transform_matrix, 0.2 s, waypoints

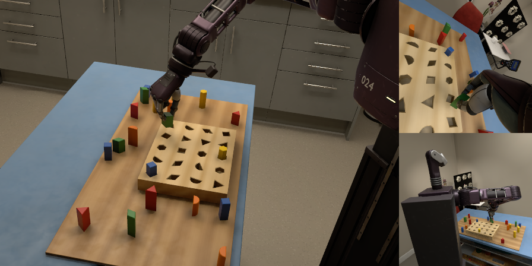R 404 -360 106, -11 -9 -99, 94 32 -13, 4, tips 13 28 104, 13 52 105, 6 38 53, -8 36 47, -18 36 42. Base. Camera 676 475 675, -33 -75 -58, -93 35 8
matrix: -0.326 0.939 -0.111 0.404 0.944 0.317 -0.086 -0.360 -0.046 -0.133 -0.990 0.106; gripper: 0.004; thumb: 0.013 0.028 0.104; index: 0.013 0.052 0.105; middle: 0.006 0.038 0.053; ring: -0.008 0.036 0.047; little: -0.018 0.036 0.042
base: 0.000 0.000 0.000

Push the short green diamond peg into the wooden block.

matrix: -0.036 0.997 -0.067 0.395 0.994 0.043 0.096 -0.378 0.099 -0.063 -0.993 0.105; gripper: 0.000; thumb: 0.014 0.040 0.101; index: 0.015 0.040 0.102; middle: 0.005 0.038 0.052; ring: -0.009 0.037 0.047
